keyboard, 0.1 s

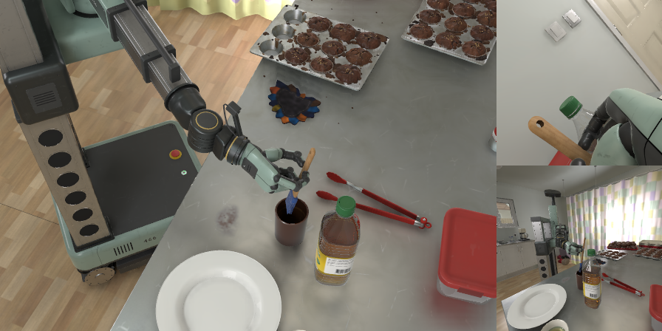R 119 957 730, 97 22 14, 14 1 -99, 4, tips 18 33 106, 18 59 107, 6 45 63, -10 43 56. Camera 2045, 0 79 61, 100 1 0

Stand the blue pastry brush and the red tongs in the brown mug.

> f10 x4
